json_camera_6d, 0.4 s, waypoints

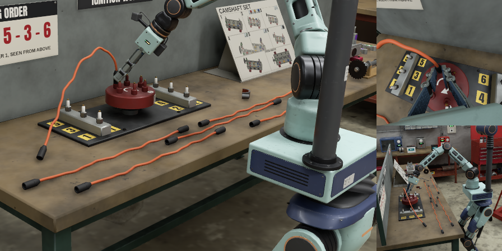R -208 -159 1920, -64 67 37, 18 -34 92, 17. Base. Camera 659, 5 -94 -35
{"arm": {"position": [-0.208, -0.159, 1.920], "rotation": [-0.748, -0.657, -0.094, 0.183, -0.341, 0.922], "gripper": 0.017}, "base": [0.000, 0.000, 0.000]}

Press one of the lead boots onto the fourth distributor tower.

{"arm": {"position": [-0.208, -0.161, 1.919], "rotation": [-0.763, -0.641, -0.084, 0.181, -0.336, 0.924], "gripper": 0.000}, "base": [0.000, 0.000, 0.000]}
